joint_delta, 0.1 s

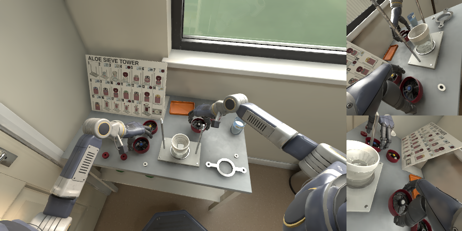R joints 53 57 -90 79 76 -51 -32, 535 -173 57, 0 0 -100, 62 78 0, 70, tips 15 5 124, 24 89 125, 6 89 125, -10 40 62, -21 39 56. L joints 54 26 -70 95 47 -72 -36, 463 113 55, 0 -1 -100, -58 82 -1, 92, tips 15 6 124, 24 -100 125, 6 -100 125, -10 -41 66, -22 -39 59. Torso joints 608. Base. Head -5 52. Camera 109 -7 683, 62 -5 -79, -9 -100 0

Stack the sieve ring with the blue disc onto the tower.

R507543517552455481646485t500511500i500495500m500492499r500500498l501500498 L500499500499500501499499t500500500i500499500m500500500r500500500l500500500 B500500500
